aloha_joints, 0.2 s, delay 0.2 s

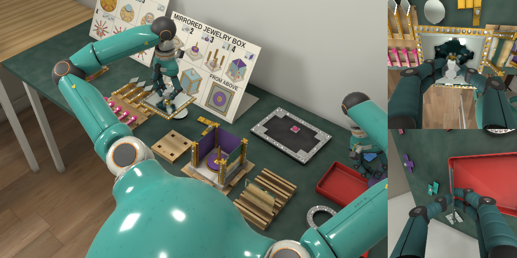R joints 139 56 -105 83 96 -101 -40, 584 -256 907, 0 -51 -86, 0 86 -51, 0, tips 0 -7 144, 12 8 146, -12 8 146. L joints 147 110 -90 115 -66 106 -53, 397 387 994, 0 0 -100, -1 -100 0, 22, tips 0 19 144, 12 -19 146, -12 -20 146. Torso joints 336. Base. Camera -300 -313 1798, 54 46 -70, 64 -77 0
[2.560, 1.916, -1.576, 1.999, -1.156, 1.858, -0.924, 0.17, 0.000, 0.019, 0.144, 0.012, -0.019, 0.146, -0.012, -0.020, 0.146, 2.429, 0.977, -1.837, 1.455, 1.673, -1.771, -0.694, 0.00, 0.000, -0.007, 0.144, 0.012, 0.008, 0.146, -0.012, 0.008, 0.146, 0.336, 0.000, 0.000, 0.000]

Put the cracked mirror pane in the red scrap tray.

[2.560, 1.916, -1.575, 1.997, -1.156, 1.859, -0.925, 0.06, 0.000, -0.010, 0.130, 0.012, 0.005, 0.136, -0.012, 0.006, 0.135, 2.354, 0.919, -1.852, 1.456, 1.627, -1.737, -0.625, 0.00, 0.000, 0.021, 0.126, 0.012, -0.015, 0.133, -0.012, -0.015, 0.133, 0.336, 0.000, 0.000, 0.000]
